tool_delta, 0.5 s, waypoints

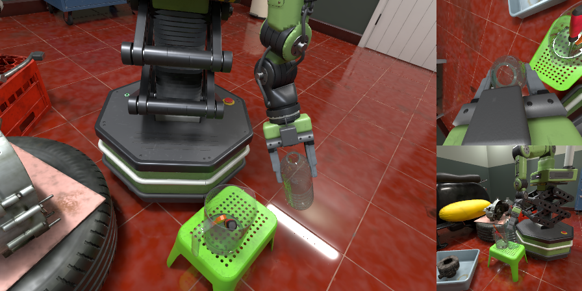R 223 410 385, 36 82 -45, -91 42 4, 63. Camera 798, 8 67 74, 99 -12 0

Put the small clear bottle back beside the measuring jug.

R466523513509486434494
